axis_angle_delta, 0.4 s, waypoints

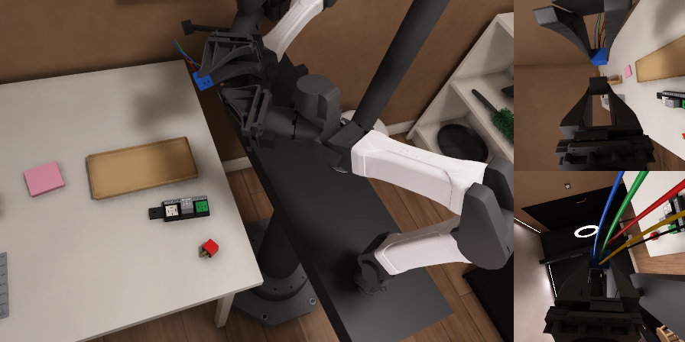R 281 -155 309, 62 76 -19, -35 6 -93, 29. L 257 -84 322, 75 -61 -23, -27 3 -96, 27. Camera 491 394 891, -32 -45 -84, -91 40 13

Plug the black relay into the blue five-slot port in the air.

right position: 0.2 -0.3 0.1; rotation: -0.04 -0.36 -0.93 1.1; gripper: 1.9
left position: 0.1 0.0 0.3; rotation: -0.89 -0.06 0.45 0.9; gripper: 1.7
